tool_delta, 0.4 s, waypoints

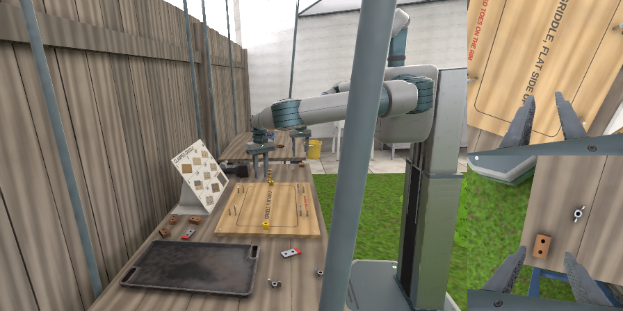R 391 512 1744, 0 100 0, -100 0 9, 68. L 98 462 1272, 0 100 0, -94 0 -35, 36. Base. Camera 1372, -2 27 96, 100 8 0

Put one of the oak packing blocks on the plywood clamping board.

R498494526500500505500 L632627473500501500500 B500500500
